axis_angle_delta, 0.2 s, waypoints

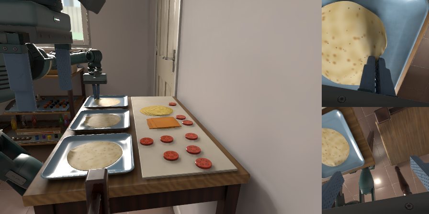R 384 -290 233, -1 0 -100, 0 -100 0, 110. L 262 391 36, 0 -1 -100, -99 -14 0, 4. Base. Camera 546 -599 310, 5 95 -31, 100 -4 3

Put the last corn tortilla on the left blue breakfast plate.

right position: 0.0 0.0 0.0
left position: -1.2 -0.2 -1.2; rotation: -0.35 0.89 -0.28 0.1; gripper: 0.6
